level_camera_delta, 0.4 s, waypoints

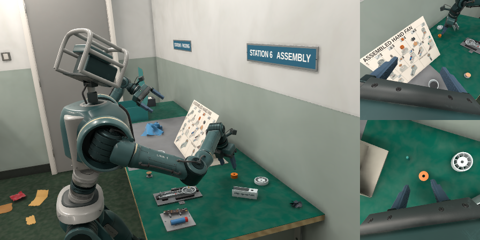R 181 616 1353, 27 91 31, 76 0 -65, 55. L -154 378 1662, 79 58 -19, -48 41 -78, 110. Base. Camera 694, -2 28 96, 100 7 0

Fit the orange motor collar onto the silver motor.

R527514516501503499500 L500500500500500500500 B500500500
